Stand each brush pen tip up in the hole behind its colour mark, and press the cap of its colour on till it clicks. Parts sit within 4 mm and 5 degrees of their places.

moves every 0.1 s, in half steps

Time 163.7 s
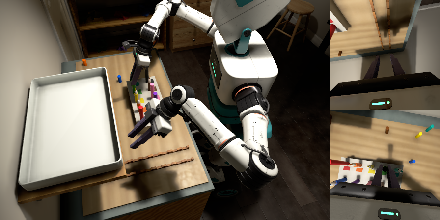C550 R460699459466594491474500597018e507642537 L469684366434573482526500403039e560647321

R500532502
R502534502
R502530502
R502514502e500498498
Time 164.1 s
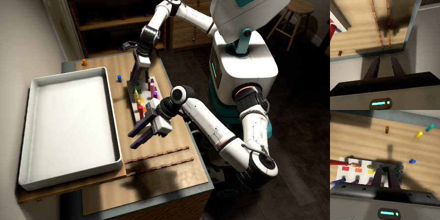C550 R460700459465593491474500597018e507642537 L469684366434573482526500403039e560647321

R502502500502500496521
R502500500
R502498500
hold
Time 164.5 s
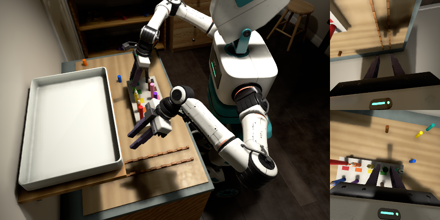C550 R460700459466594491474500597036e507641536 L468685366434573482526500403039e560647321

hold
hold
hold
hold
R506482501
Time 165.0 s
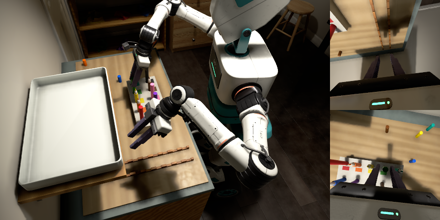C550 R460700459467594491474500597039e507641536 L468684366434573482526500403039e560647321

R508460503
R501438508498500502500
R485426515497500506500
R452434528497500512500
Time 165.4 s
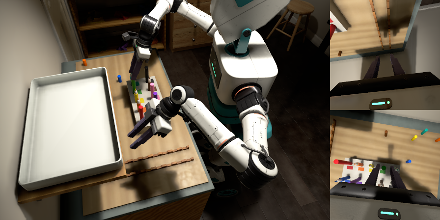C550 R461690461466593491474500597039e509637538 L468684366434573482526500403039e560647321

R421454537495500516500
R404474543496500518500
R398486545494500519500
R396494548494500519500
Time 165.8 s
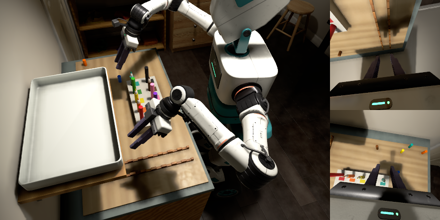C550 R441681470453588487474500597039e510638542 L468684366434573482526500403039e560647321

R396500548496500520500e499520516
R396508546496500520500e497522512
R400518543494500521500
R405536543494500521500
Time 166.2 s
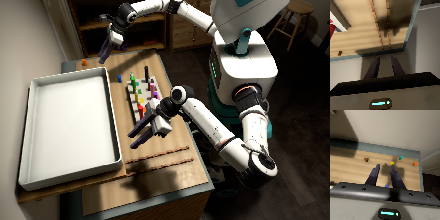C550 R419682481442580484474500597039e509644545 L468684366434573482526500403039e560647321

R415554540494500521500
R436576528494500521500
R455592518496500520500
R471596509495500516500
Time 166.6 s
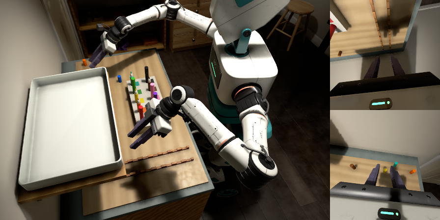C550 R404698488431570481474500596039e508655549 L468684366434573482526500403039e560647321

R478588504495500512500
R484568501497500508500
R488548499e495518494
R494524499500500502500
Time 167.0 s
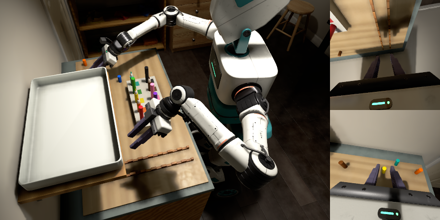C550 R400713489426565480474500597039e508663550 L468684366434573482526500403039e560647321

R498506498
hold
hold
R492518499
